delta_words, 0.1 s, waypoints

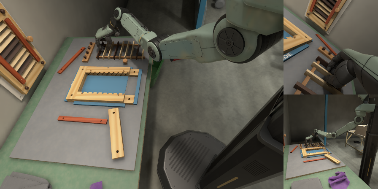R -308 702 892, -12 99 1, -99 -12 12, 13, tips 20 40 149, 31 72 150, 8 72 150, -13 49 79. Base. Camera 746, -8 81 58, 100 10 0

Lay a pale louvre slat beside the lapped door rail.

R left 1 tipaway 0t500502500i500498500m500499500r500500500 B500500500
